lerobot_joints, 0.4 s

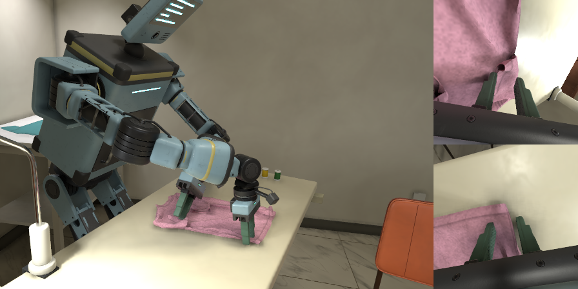R joints 104 24 -99 71 -103 68 -128, 611 -152 775, 13 1 -99, 0 -100 -1, 34. L joints 74 9 -76 95 61 -61 71, 388 -155 792, -6 -63 -77, -6 -77 64, 29. Torso joints 412. Base. Camera 857 -1044 1303, -36 89 -27, 92 39 5
{"right_j1.pos": 103.7, "right_j2.pos": 23.7, "right_j3.pos": -98.7, "right_j4.pos": 71.4, "right_j5.pos": -102.6, "right_j6.pos": 68.2, "right_j7.pos": -128.3, "right_grip.pos": 30, "left_j1.pos": 74.3, "left_j2.pos": 8.6, "left_j3.pos": -76.0, "left_j4.pos": 95.3, "left_j5.pos": 61.4, "left_j6.pos": -60.6, "left_j7.pos": 71.4, "left_grip.pos": 26, "t1.pos": 412.2, "forward.pos": 0.0, "left.pos": 0.0, "turn_left.pos": 0.0}

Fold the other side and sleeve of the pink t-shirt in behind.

{"right_j1.pos": 103.6, "right_j2.pos": 23.6, "right_j3.pos": -98.8, "right_j4.pos": 71.3, "right_j5.pos": -102.7, "right_j6.pos": 68.2, "right_j7.pos": -128.3, "right_grip.pos": 31, "left_j1.pos": 78.7, "left_j2.pos": 4.1, "left_j3.pos": -78.6, "left_j4.pos": 92.8, "left_j5.pos": 59.4, "left_j6.pos": -70.0, "left_j7.pos": 76.8, "left_grip.pos": 26, "t1.pos": 412.2, "forward.pos": 0.0, "left.pos": 0.0, "turn_left.pos": 0.0}
